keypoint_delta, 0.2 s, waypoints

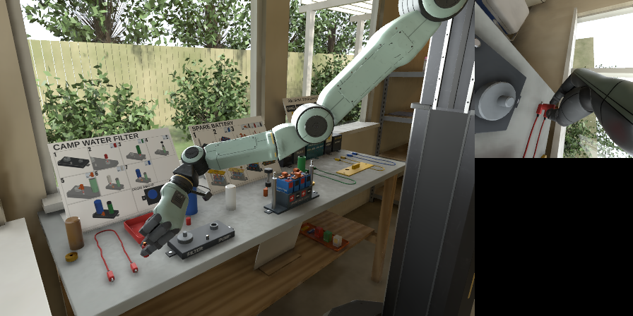R -234 423 648, -68 71 -18, 25 0 -97, 1, tips 19 42 148, 21 70 150, 8 54 76, -13 52 68. Base. Camera 481, 0 28 96, 100 1 0

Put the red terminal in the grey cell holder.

R503489502500500496498500505t501513496i502487496m500500500r500500500 B500500500
